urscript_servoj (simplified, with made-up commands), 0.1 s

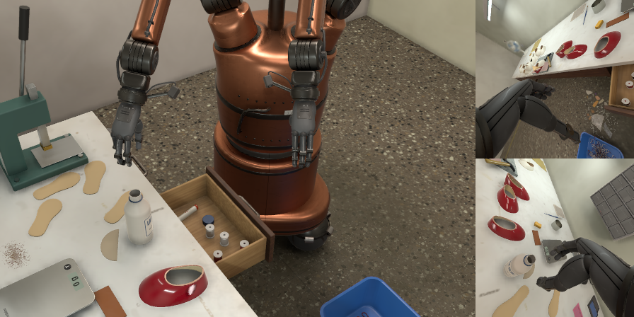R joints 0 40 -22 79 -13 21 11, 631 -349 367, 0 1 -100, 95 -31 0, 47, tips 13 10 105, 20 69 105, 5 70 105, -8 34 56. L joints -44 50 -38 92 -6 15 23, 594 26 362, 0 0 -100, -100 0 0, 81, tips 13 10 103, 18 -89 104, 3 -89 105, -11 -90 102. Torso joints 54. Camera 1591 -113 1215, -75 0 -67, -2 100 2
right: servoj([0.0074, 0.7057, -0.3767, 1.3713, -0.2322, 0.3607, 0.1845])
right: rq_move(107)
right: set_thumb([0.013, 0.010, 0.105])
right: set_index([0.020, 0.069, 0.105])
right: set_middle([0.005, 0.070, 0.105])
right: set_ring([-0.008, 0.034, 0.056])
left: servoj([-0.7617, 0.8808, -0.6688, 1.6054, -0.0984, 0.2578, 0.4006])
left: rq_move(0)
left: set_thumb([0.013, 0.010, 0.103])
left: set_index([0.018, -0.089, 0.104])
left: set_middle([0.003, -0.089, 0.105])
left: set_ring([-0.011, -0.090, 0.102])
set_torso([0.054])

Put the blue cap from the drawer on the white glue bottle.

right: servoj([-0.0105, 0.8373, -0.4215, 1.2387, -0.2150, 0.3743, 0.2662])
right: rq_move(100)
right: set_thumb([0.013, 0.009, 0.105])
right: set_index([0.020, 0.070, 0.105])
right: set_ring([-0.008, 0.034, 0.055])
left: servoj([-0.7629, 0.8808, -0.6693, 1.6056, -0.0984, 0.2584, 0.4012])
